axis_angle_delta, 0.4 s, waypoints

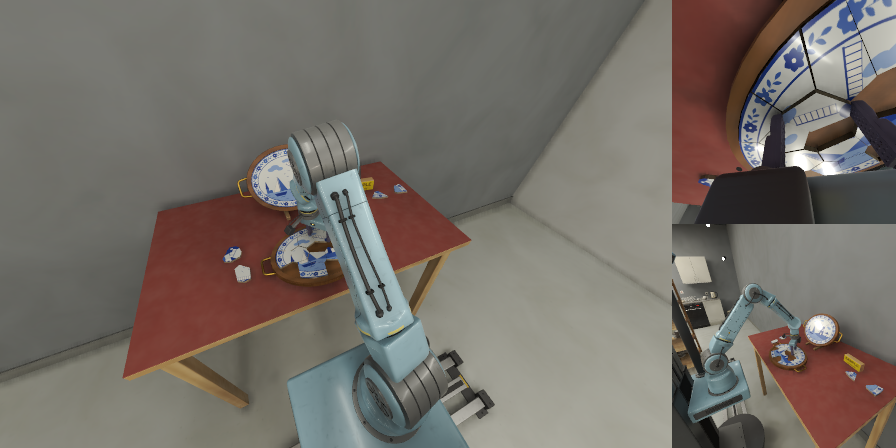R 568 11 38, -1 0 -100, -75 -67 1, 65. Base. Camera 15 152 626, 66 -29 -69, -40 -92 0

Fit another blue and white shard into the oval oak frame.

position: 0.0 0.0 0.0; gripper: 7.2
base: 0.0 0.0 0.0
